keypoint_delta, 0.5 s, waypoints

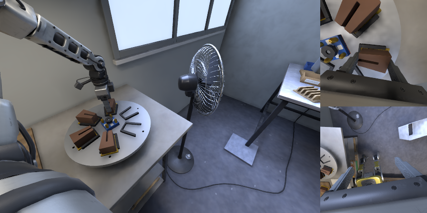R 289 65 141, 0 100 0, 88 0 -47, 110. L -256 379 460, 0 100 0, -28 0 96, 73. Base. Head 28 41. Camera 1351, 0 65 76, 100 0 0

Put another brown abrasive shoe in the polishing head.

R500500500 L500501499497501513504499483 B500500500 E500500
